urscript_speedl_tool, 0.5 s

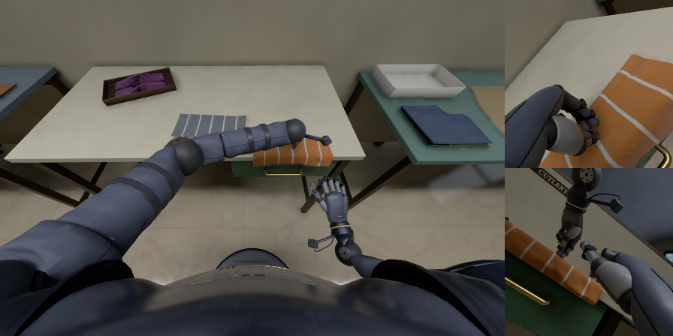R 257 586 277, -7 55 83, -4 -84 54, 0, tips 64 95 80, 23 81 105, 5 84 111, -13 78 106, -32 68 91. L 176 543 465, 3 100 8, -34 8 -94, 3, tips 15 -38 124, 23 -56 126, 6 -56 125, -10 -40 66, -22 -39 60. Base. Head 0 57. Camera 1403, 0 84 54, 100 0 0

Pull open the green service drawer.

speedl(in_tool([0.000, 0.000, 0.000, 0.00, 0.00, 0.00]), a=5) # right
rq_move(255) # right
set_thumb([0.000, 0.000, 0.000]) # right
set_index([0.000, 0.000, 0.000]) # right
set_middle([0.000, 0.000, 0.000]) # right
set_ring([0.000, 0.000, 0.000]) # right
set_little([0.000, 0.000, 0.000]) # right
speedl(in_tool([-0.006, -0.014, 0.004, 0.00, 0.00, 0.00]), a=5) # left
rq_move(247) # left
set_thumb([0.000, 0.000, 0.000]) # left
set_index([0.000, 0.000, 0.000]) # left
set_middle([0.000, 0.000, 0.000]) # left
set_ring([0.000, 0.000, 0.000]) # left
set_little([0.000, 0.000, 0.000]) # left
set_base([0.000, 0.000, 0.000])
set_head([0.00, 0.00])
